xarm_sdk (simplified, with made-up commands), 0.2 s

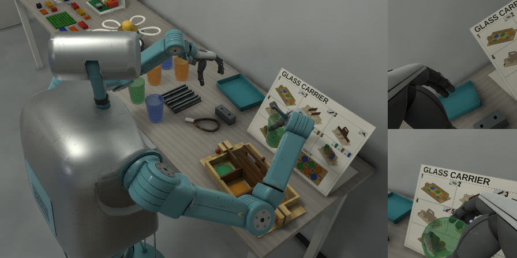R 625 -169 218, -1 60 -80, 100 3 0, 70, tips 15 3 125, 21 88 126, 4 88 125. L 594 160 230, 14 -21 -97, -99 -2 -14, 79, tips 15 0 124, 21 -93 126, 4 -93 126. Base. Camera -177 -717 1086, 44 56 -70, 79 -61 1
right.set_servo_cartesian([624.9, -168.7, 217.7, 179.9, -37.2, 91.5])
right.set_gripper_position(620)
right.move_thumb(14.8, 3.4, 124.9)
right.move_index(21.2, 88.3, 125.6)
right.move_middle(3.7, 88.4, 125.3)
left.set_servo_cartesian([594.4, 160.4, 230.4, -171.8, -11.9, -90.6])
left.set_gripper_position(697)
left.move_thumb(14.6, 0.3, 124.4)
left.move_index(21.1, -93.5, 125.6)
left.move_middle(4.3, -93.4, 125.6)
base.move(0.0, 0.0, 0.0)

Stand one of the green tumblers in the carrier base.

right.set_servo_cartesian([611.0, -174.7, 215.6, 180.4, -37.5, 100.9])
right.set_gripper_position(489)
right.move_thumb(15.9, 18.4, 124.9)
right.move_index(20.8, 78.0, 125.5)
right.move_middle(3.9, 83.3, 125.1)
left.set_servo_cartesian([594.4, 160.5, 230.5, -171.8, -11.9, -90.6])
left.set_gripper_position(696)
left.move_thumb(14.8, 0.6, 124.0)
left.move_index(21.2, -93.5, 125.2)
left.move_middle(4.6, -92.9, 125.6)
base.move(0.0, 0.1, 0.0)
